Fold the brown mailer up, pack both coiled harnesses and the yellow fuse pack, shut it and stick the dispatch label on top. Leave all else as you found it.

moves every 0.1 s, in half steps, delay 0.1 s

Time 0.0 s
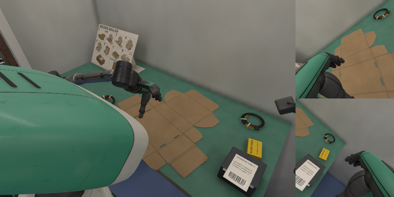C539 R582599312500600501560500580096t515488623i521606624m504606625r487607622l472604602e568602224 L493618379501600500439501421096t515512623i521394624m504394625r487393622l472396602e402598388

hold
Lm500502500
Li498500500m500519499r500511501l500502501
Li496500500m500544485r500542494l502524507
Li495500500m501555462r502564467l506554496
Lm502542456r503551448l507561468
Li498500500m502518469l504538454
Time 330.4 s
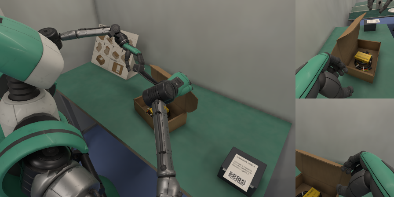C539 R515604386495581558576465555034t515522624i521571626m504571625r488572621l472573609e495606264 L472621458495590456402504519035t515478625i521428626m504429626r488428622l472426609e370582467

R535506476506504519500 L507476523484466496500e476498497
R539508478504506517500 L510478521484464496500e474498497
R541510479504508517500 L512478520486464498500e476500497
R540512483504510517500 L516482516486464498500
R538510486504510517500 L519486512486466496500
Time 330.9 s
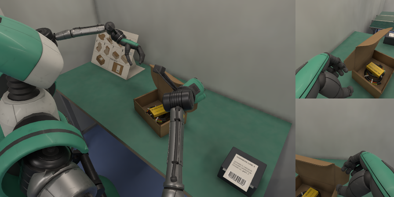C539 R524605380484577562583476551034t515522624i521571626m504571625r488572621l472573609e492603259 L475614464513583445401507486035t515478625i521428626m504429626r488428622l472426609e364582467

R537512494504510517500 L521492509486466496500
R536514500504510517500 L524494505486464496500
R535518508504510517500 L528498499484464496500
R535518512504510517500 L530502498484466496500
R532520518504510515500 L533504496486466498500
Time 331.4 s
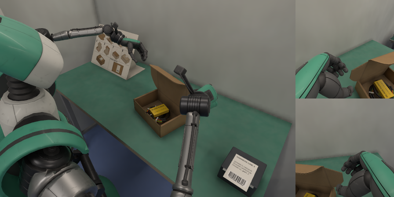C539 R534608379478571567590488542034t515522624i521571626m504571625r488572621l472573609e493605261 L482611466534574442411505455035t515478625i521428626m504429626r488428622l472426609e361582466

R532520522504510515500 L533506494486464498500
R531520524504512517500 L533504492484464496500e512490499
R529518524504510515500 L531502494486468496500e514498502
R518512516503506508500 L521502496490480499500e512500501
L506498499496492500500e504500500
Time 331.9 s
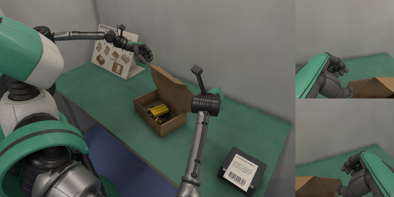C539 R542614385474565571594500534034t515522624i521571626m504571625r488572621l472573609e497610268 L492612465553565446429500430035t515478625i521428626m504429626r488428622l472426609e363579466

L498500500
hold
hold
hold
L500502502
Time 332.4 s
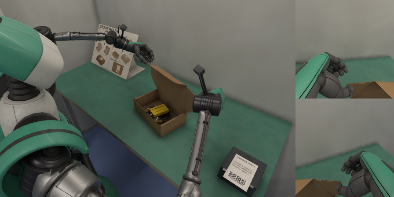C539 R543614386474565572595501533034t515522624i521571626m504571625r488572621l472573609e497610269 L493612465555564447431499427035t515478625i521428626m504429626r488428622l472426609e364579466

L500502502
L500500502500498500500
L500500500
hold
hold
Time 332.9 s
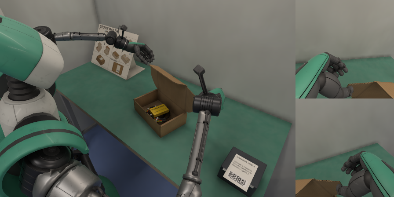C539 R543614386474565572595501533034t515522624i521571626m504571625r488572621l472573609e497610269 L493613465556564447432499427035t515478625i521428626m504429626r488428622l472426609e364579466

R493510511502500498500t500506500i500493499m500495500r500495500l501494500 L507512489502500498500t500494500i500506500m500506500r500505500l500506500
R487522523504500496500t500510500m500490500r500490500 L513524477503500494500l500510500
R483530528505500495500t500505500i500494500m500495500r500495500 L515530472505500495500t500494500i500506500m500506500r500506500l500505500e514510504
R483528528503500492500t500504500i500496500m500495500r500495500l500495500 L515528474505500495500t500495500i500506500m500506500r500506500l500505500e511516505
R483530528503500492500i501500500m499500500 L515528474505500493500t500495500r500505500e514510504
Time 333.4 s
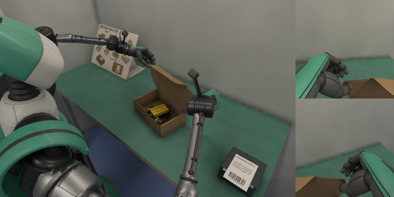C539 R540619390476564574594497533020t515529624i521564625m504564625r488565621l473568609e497612270 L496618461557564449432503427022t515472625i521435626m504435626r488434622l472434609e366580467

R483526526505500495500t501508498i500497499m500497500 L513526473503500492500t500496499i500503499m500502499
R488518517t500501500i501500500m499500500 L508518483t501490497i500506498m500503498
Rt500506498i500496499m500498499 Lt500499500i501500500m501500500
Rt499498501i500500501m500499500 Lm500500501
Rt500502500i499499500r500495500l500495500 Lt499503502i500499501m500501501r500503500l500503500
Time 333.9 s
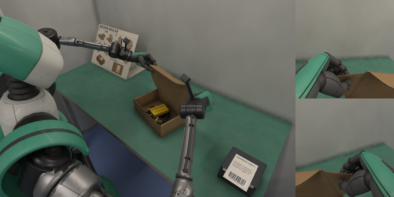C539 R538623395478563575594494532012t515535623i521561625m504562625r488562622l473564609e497615272 L498622457560563450432506427010t515465623i521440625m504439625r488438622l472436609e368582467

Rt501507498i499497499m500498500 Lt500497500i500504500m500505500r500505500l500506500
Rt500502500i500496500m500496500 L500500500t500495500i500505500m500506500r500505500
Rt500501501m500496500r500495500l500495500 Lt500494500i500505500m500505500r500506500l500506500
Rt499495502i501498501m500496501r500499500l500495500 Lt500496500i500505500m500505500r500506500l500506500
Ri500495500m500495500r500501500l500495500 Lt500501500i500505500m500505500r500501499
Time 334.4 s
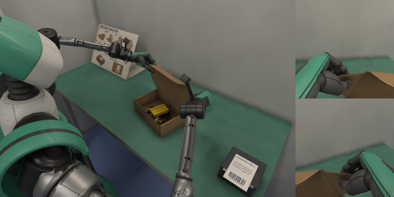C539 R538623395478563575594494532007t515536624i521558625m504558625r487557622l472557609e497615272 L498622457560563450432507427003t515463625i521444626m504445626r487443622l472443609e368582467

Rt500497500i500495500m500495500l500497500 Lt500495498i500502499m500501499r500502499l501504500
Ri500494500m500495500r500501500l500498500 Lt501486496i499504498m500502498r500503499
Rt501508498i500498499m500499499r500499500l500497500 Lt502478492i499507496m500503497r500502499
Rt501516495i499495497m501498498r500498499 Lt502478491i499509496m501506497r501504499
R496500500500502500500t502522492i499492495m501496497r500497499 L496500498500498500500i499510496m501507497r501505498l500501500
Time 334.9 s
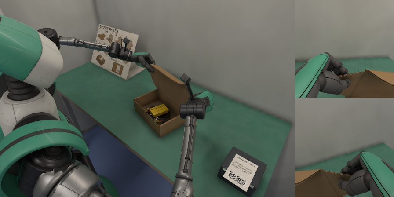C539 R538623395478563575594494532001t515536624i521551625m504553625r487558622l472552609e497615272 L498622456560563450432507427000t515460624i521447625m504446625r487444622l473448610e368582467

R487502494500514500500i499491496m501494497 L487502488500486500500r501504498
R475502491500528500500t502516494 L480502480498472500500t502481492
R471502493502534500500r501498499 L480502478498466500500i500511495
R476502497502536500500r501497499 L488502480498464500500
R480502502502534502500m500493496 L494502483498464498500
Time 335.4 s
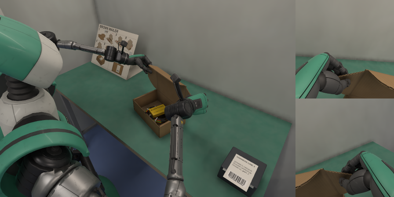C539 R535623393491562578598493516000t515539623i520552624m505554625r487557621l472551609e496616270 L495622454567562460445506417000t515460624i520448625m504446625r488444622l473449610e366586468

R481502506502534502500 L496502481496464498500e528496501
R479504508504536502500e510522537 L496502479496464500500
R479504508504536502500 L499502478498466500500
R481502510502534502500 L499502478498466500500r500502499
R480504512502534502500 L500502480496464498500
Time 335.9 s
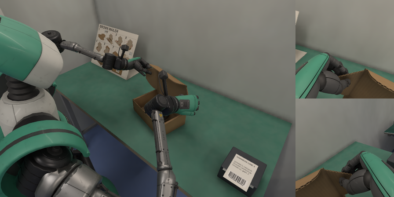C539 R531623393516560578599495484000t515540623i520552625m505554625r488556621l472551609e497621277 L494622451578561483474506403000t515460624i521447625m504446625r488445621l473449610e372585468

R480504512502534502500 L500502480496464498500
R480504512502534502500 L502502480498466500500
R482504514502536502500 L502502480498466500500
R482504514502532502500t502512496i500492497m500495498e506510571 L503502478498468500500t502486495i499509497m500505498r500501500e568510486
R480502514t500504499i500497499m500498500r500499500 L503502476t500495498i500503499m500502499e545518491
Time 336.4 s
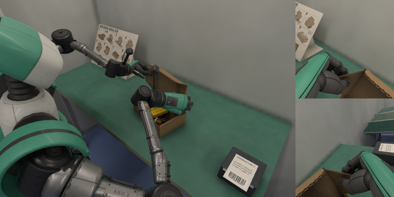C539 R528623394539559570588497453000t515540623i520552625m505553624r488555621l472551609e499628294 L493622448580559507506503400000t515459624i521447625m504446625r487445621l473449610e388584466

R478502514498500500500t500499500i500501500m500501500r500501500 L503502474500500500500t500501500i500500499m500499500r500499500e521520496
R476502513498492500500t500499500m500502500r500502500l500502500 L501502474500510500500t500502500i500499499r500498500l500498500e502512500
R474502513498488500500t500500499i500498499m500500499r500501500l500501500 L501502474500512502500t499500500i500501499r500499500l500499500e500514502
R474502515498482500500i500498499m500500499r500501500l500501500 L501502472500516502500t499500500i500502500m500499500r500499500l500498500e494508503
R476504515498478502500t500497500i499499499m500502500r500503500l500503500 L502502470502522502500t500503500i500501499m500497500r500496500l500497500
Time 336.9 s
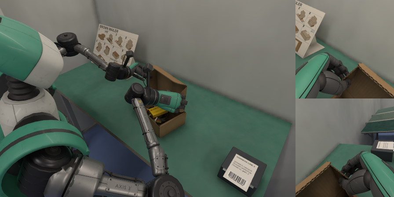C539 R522623397541559569587496452003t516538623i521557626m504554624r488556621l472552609e499628299 L493623441580560509508503400003t515461624i521442626m504445625r487444621l473448609e393588465

R474504515498476502500t499490501i499507499m500510501r500509501l500512500 L504502470502524500500t500509500i500495499m500491500r500491500l500489500
R477504511498476500500t499482501i500512498m500513501r500513501l500518500 L503504472500524500500t499516499i499491498m500486499r500485501l499482500
R495500491500482500500t499480500i500512497m500514501 L492498497500518502500t499519499i499490498m500487500r500487501l500481500
R518492470500490500500t499496500i501501498m500503500r499502500l501505500 L481492528500510502500t500504500i499502498m500499500r500500501l500495500
R531486459498486500500t500499500i501501498m500504500r499504500l501505500 L475486545500514500500t500501500i500501498m500498500r500499500l500496500
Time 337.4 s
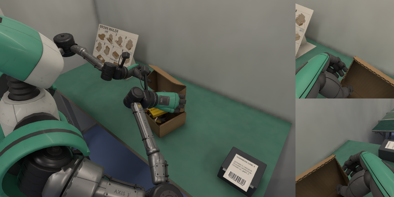C539 R518624398530560575594496466033t515522624i520573625m504567625r488568622l472568609e499628293 L493623437580560497493504400033t515477624i521427625m504432625r487430622l472431610e388589467

R535484458498478500500t500497500i501504500m500508500r500509500l500510500 L476484550502522500500t500502501i500496499m500494500r500494500l500493500
R534482464498470500500t500489500i500510501m500514500r500515500l500515500e487456408 L480484546502532502500t500510500i501489500m500486500r500489500l501488499e405500503
R532484470498464500500t500488500i500511502m500514500r500512500l500512500 L485484541502536502500t500513500i500487501m500485500r500488500l500485499
R532484471498462500500r500509500l501506500 L487484539502538500500i500492501r500489500
R529484473498462500500l500503500 L489484539502538500500
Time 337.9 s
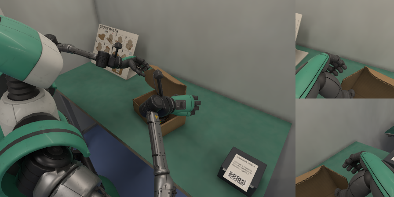C539 R527620388510561578599495491057t515511624i521583625m504583625r487582622l472584609e496619273 L487619449576561478468505405056t515488624i521417625m504418625r487420622l472415609e366589468

R529484477498462498500l500503500 L492484537502538500500
R528486481498462496500 L494488534504538498500
R528488485501464492500 L499490528506536497500
R525490491501464488500 L503492523509536495500
R521494496502464486500 L506496519511536493500
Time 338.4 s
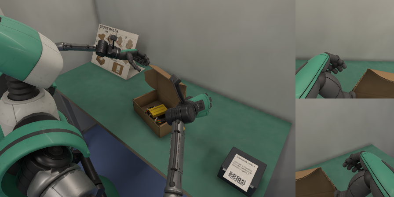C539 R533616383486562577596490525062t515508624i521585625m504585625r488586622l472588609e491610260 L485615456565562456438510422061t515491624i521415625m504415625r487414622l472412609e354591466

R518496500502466486500 L508496517513534491500
R518498504502468484500 L511498513515534490500
R515500508504468482500 L513500512515534490500
R513502510504466482500 L513500510515532490500
R513502512504466482500 L515500506516532488500
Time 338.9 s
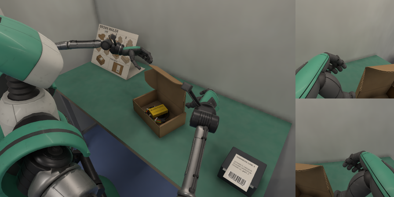C539 R537616384472563572582476552062t515508624i521585625m504585625r488586622l472588609e492610262 L488615460554564445419523447061t515491624i521415625m504415625r487414622l472412609e356592467

R511502511504468480500 L516502504516532488500
R511502513504468480500 L516502502516532488500e538516506
R509502513505468478500e515522542 L516502502516532486500
R508502515505468478500 L518502502516532486500
R510500515505470478500 L516502502518532486500e546530501
